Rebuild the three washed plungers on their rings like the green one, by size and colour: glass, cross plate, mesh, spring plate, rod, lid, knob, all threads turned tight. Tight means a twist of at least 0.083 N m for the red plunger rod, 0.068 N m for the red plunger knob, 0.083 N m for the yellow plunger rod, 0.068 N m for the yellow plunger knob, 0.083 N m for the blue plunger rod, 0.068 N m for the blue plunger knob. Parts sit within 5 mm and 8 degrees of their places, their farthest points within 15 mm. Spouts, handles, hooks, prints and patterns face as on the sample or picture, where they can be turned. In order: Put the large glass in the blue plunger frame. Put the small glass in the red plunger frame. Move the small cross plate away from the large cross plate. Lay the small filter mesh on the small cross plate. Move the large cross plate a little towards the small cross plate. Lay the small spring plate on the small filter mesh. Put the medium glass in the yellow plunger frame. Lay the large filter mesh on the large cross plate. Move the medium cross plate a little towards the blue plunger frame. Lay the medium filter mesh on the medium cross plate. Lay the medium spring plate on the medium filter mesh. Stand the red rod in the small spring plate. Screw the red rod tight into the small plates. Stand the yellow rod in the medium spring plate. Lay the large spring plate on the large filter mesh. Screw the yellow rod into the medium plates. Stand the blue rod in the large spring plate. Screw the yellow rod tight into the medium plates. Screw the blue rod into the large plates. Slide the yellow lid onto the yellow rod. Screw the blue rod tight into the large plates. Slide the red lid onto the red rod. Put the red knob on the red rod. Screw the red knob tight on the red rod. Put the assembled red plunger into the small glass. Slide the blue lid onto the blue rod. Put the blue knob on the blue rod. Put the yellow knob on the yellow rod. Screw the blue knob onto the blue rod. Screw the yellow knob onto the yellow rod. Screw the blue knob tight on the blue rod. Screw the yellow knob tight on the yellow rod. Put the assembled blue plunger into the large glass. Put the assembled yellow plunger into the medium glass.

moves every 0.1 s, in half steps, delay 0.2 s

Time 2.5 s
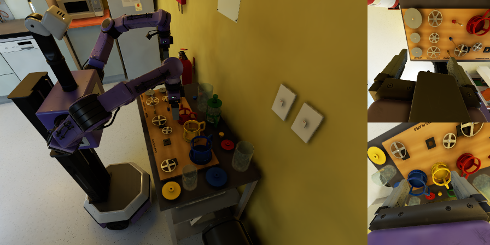C544 R485643417500600500489500599094e430587354 L469630523500600500511500401094e391592546

hold
B500500498
B500500493
B500500485
B500500476
R500500497 B500500467
L501500496 B500500460
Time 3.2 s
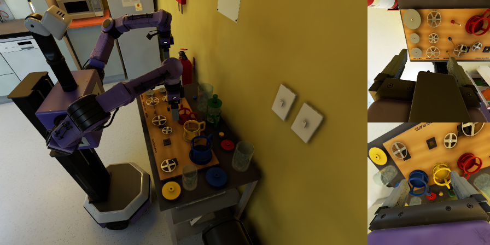C544 R485643415500600500490500600094e429587353 L471630522500600500510500400094e392592545

R500500497 B500500453
R500500497 B500500446
B500500439
L500498497 B500500434
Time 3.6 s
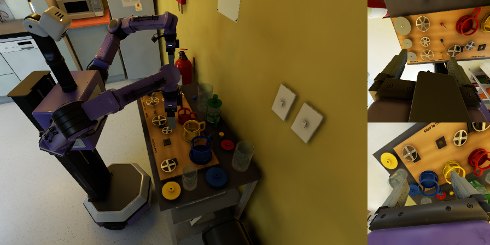C544 R482643402500600500501500600094e420587345 L480630509500600500499500400094e404592541

B500500429
B500500424
R498500499 L501500498 B500500419
B500500415
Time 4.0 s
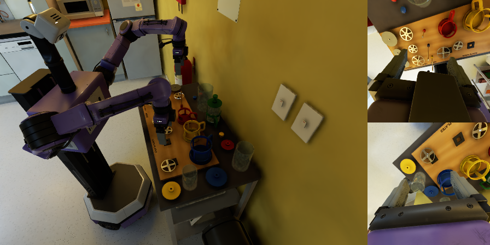C544 R475643380500600500518500598094e404587335 L492630485500600500482500402094e423591530

B500500412
B500500410
R498498499 L498498499 B500500408
B500500407
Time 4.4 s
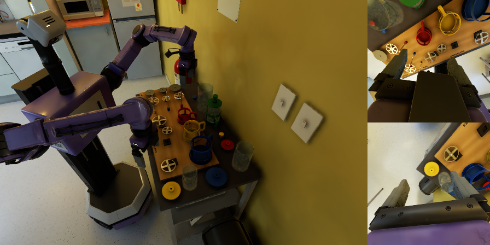C544 R460644353500600500540500592094e380587326 L501630452500600500460500409094e444591512

B500500407
B500500408
B500500409
B500500411
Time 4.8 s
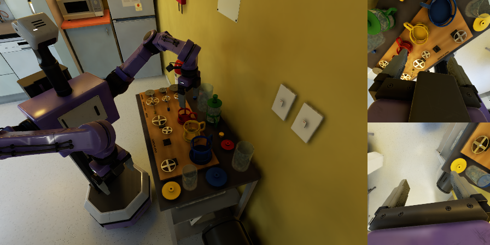C544 R437643329500600500562500578094e353587323 L501630415500600500438500422094e461591487

L499500502 B500500415
B500500418
B500500422
B500500427
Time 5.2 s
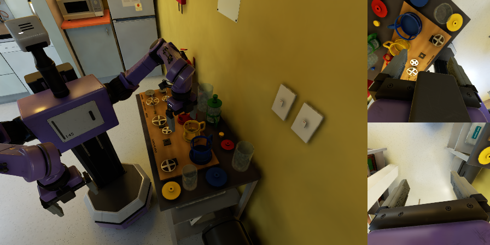C544 R410643312500600500579500561094e327587327 L493630380500600500421500439094e471591459

B500500433
R502500501 B500500439
B500500445
L500500503 B500500452
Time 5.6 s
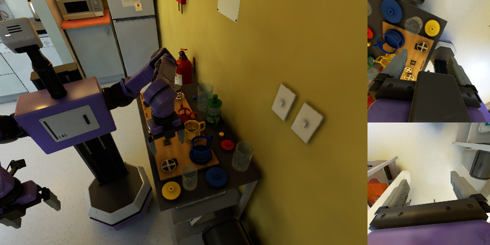C544 R384643304500600500590500544094e306587335 L479630353500600500410500457094e475591435

L503500502 B500500459
R502500501 B500500466
B500500474
B500500483
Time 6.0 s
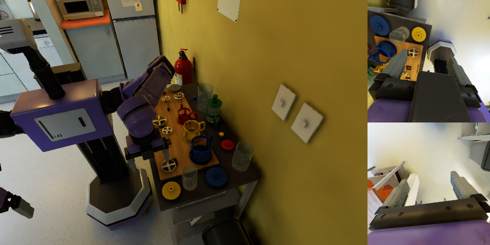C544 R367643301500600500595500531094e294587342 L467630336500600500405500469094e474591418

R504500501 L502500504 B500500491
B504500497
B516500500
L501500498 B532500501
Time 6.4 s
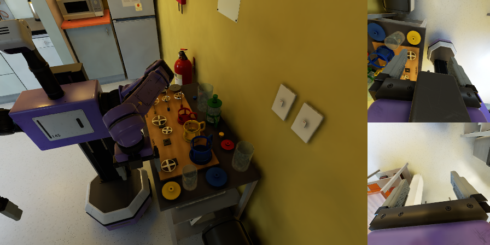C544 R360643300500600500597500525094e289587346 L462630330500600500403500475094e473591412

B547500502
B557500502
B563500502
B563500501
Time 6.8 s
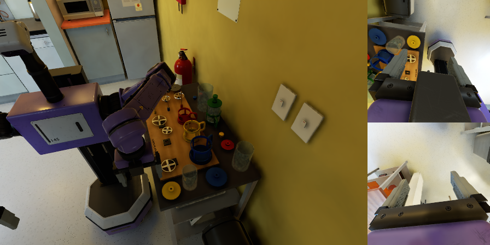C544 R362643291500600499597500525094e292587336 L465629322500600499403500475094e476592402

B558500501
B549500501
B535500501
B519500500
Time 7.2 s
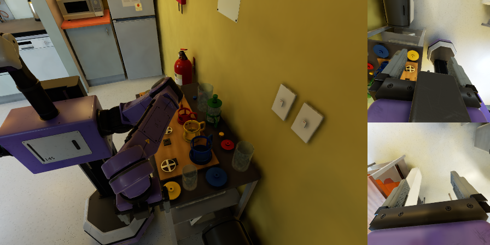C544 R370644266500600500597500526094e299587312 L472630297500600500403500474094e482591379

B505500502
B499500507
B498500515
B500500523
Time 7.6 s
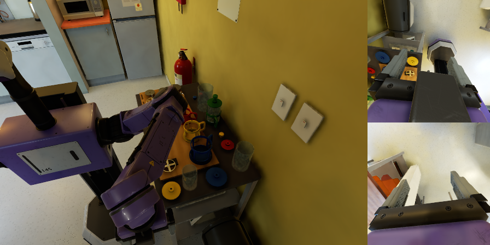C544 R372644256500600500597500526094e301587302 L475630287500600501403500474094e485591370

L505504497 B501500530
B501500537
R502498501 B500500543
B499500550
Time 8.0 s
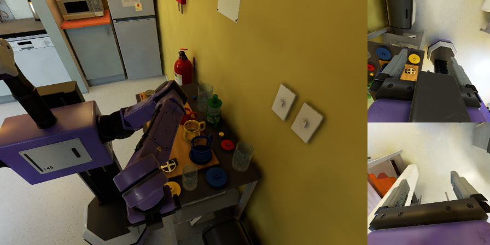C544 R379643258500600500595500531094e306587299 L480630294500600500405500469094e486591377

L499498504 B500500556
R502500501 B500500562
B500500567
L502500501 B500500572
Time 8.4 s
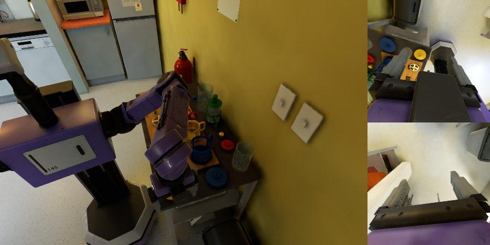C544 R396643261500600500590500543094e318587292 L491630311500600500410500457094e486592393

B500500577
R500498503 B500500581
B500500585
B500500587
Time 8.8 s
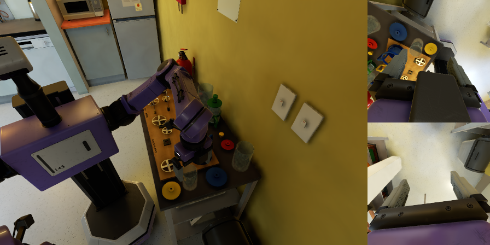C544 R421643269500600500580500560094e338587285 L504630336500600500420500440094e483592416

B500500590
B500500591
L499500502 B500500593
B500500594
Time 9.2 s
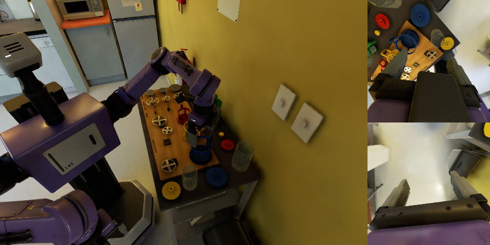C544 R447643286500600500564500577094e363587281 L512630370500600500436500423094e473592443

R500500500 B500500594
B500500593
B500500591
B500500590
